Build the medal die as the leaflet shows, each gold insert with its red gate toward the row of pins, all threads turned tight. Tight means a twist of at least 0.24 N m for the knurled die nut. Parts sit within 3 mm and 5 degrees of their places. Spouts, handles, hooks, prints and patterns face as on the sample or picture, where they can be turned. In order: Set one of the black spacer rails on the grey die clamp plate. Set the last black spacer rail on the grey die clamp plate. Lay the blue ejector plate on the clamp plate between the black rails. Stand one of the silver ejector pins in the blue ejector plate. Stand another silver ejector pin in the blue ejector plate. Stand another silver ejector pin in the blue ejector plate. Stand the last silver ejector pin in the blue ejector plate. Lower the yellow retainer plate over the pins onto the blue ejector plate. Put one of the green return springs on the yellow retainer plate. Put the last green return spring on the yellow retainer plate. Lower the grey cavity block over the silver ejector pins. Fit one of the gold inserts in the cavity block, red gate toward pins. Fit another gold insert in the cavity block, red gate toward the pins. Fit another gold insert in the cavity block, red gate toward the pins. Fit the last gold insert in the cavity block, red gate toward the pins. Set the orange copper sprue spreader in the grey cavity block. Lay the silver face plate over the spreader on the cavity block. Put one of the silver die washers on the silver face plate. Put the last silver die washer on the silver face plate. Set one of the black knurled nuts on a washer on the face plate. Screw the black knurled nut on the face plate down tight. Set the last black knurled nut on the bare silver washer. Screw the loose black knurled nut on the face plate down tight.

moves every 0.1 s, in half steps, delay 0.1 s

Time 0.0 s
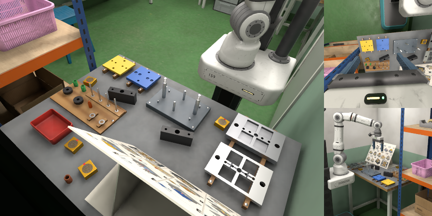C548 R488552425499600500581501441110e580477431

hold
R500506500
R500518500e500518500
R500534500e500536500
R500546500e500544500
R500550500e498542499
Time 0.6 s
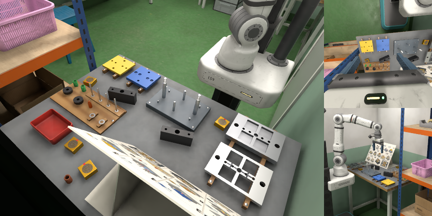C548 R488558425499600500581501441110e580480431

R500548500e500542500
R500542500e500542500
R500534500e502542501
R500520500e504536501
hold
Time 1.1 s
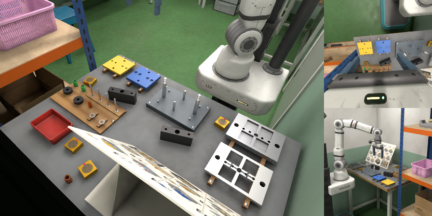C548 R488569425499600500581501441110e580492431

hold
hold
hold
R500502500
R499498498
R498488493500498500500
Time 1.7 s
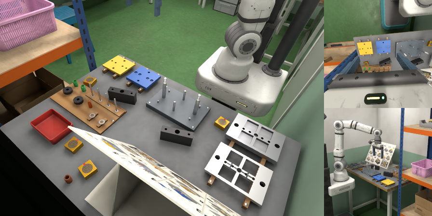C548 R488569425499600500581501441110e580494431

R492490481500496500500
R486512465500494500500
R479536447500490500500
R474550433500488500500
R472556426500486500500
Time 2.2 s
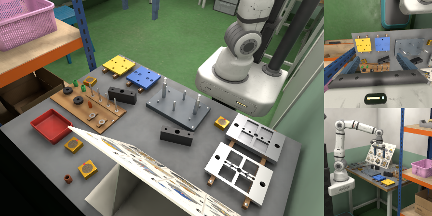C548 R485572418499600500584501445110e576495430

R470560424500486500500
R470560424498486499500
R472558425498486499500
R472560426498486501500
R474562433499488502500
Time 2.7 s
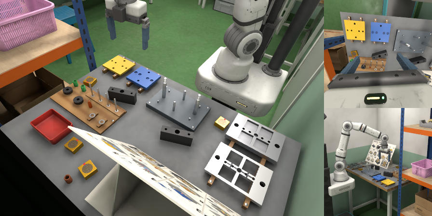C548 R477587397500600500590500457110e561497424

R477564444500488500500
R482564458498488499500
R489566470498490501500
R494566482499492502500
R497562489500494500500
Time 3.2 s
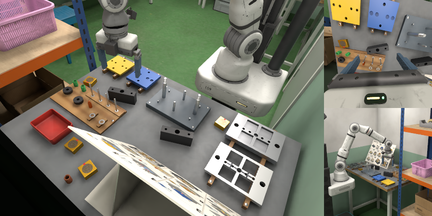C548 R472605384500600500594500467110e548503415

R497552495
R500536500
hold
hold
hold
